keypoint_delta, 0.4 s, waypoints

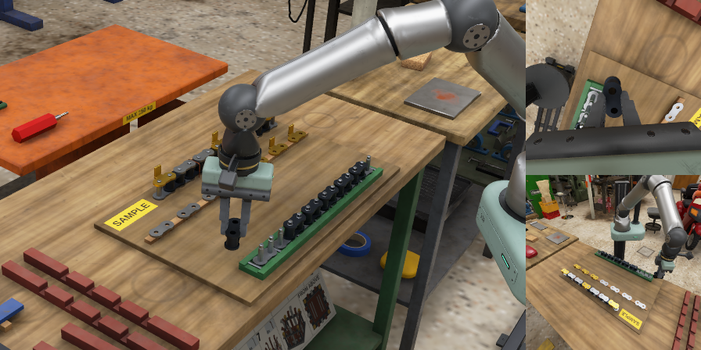R 12 772 1100, 0 100 0, -100 0 9, 21. Camera 887, 4 52 85, 100 -8 0

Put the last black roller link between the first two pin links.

R562483554478501494525501507
